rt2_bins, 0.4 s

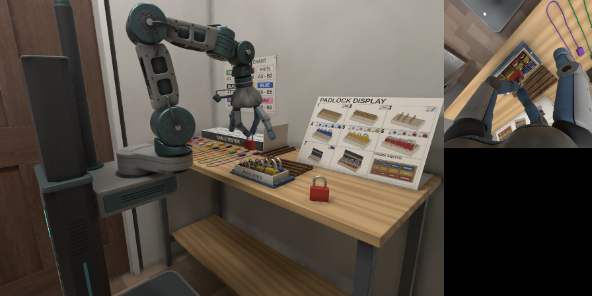R 388 -205 986, 17 1 -98, 98 0 17, 1, tips 0 -11 155, 98 0 155, 0 10 155, -98 0 155. Base. Camera -239 -817 1146, 61 75 -24, 77 -64 -4

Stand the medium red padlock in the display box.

0 127 109 82 128 128 128 255 128 128 128 128 128 128 128 128 128 128 128 128 128 128 128
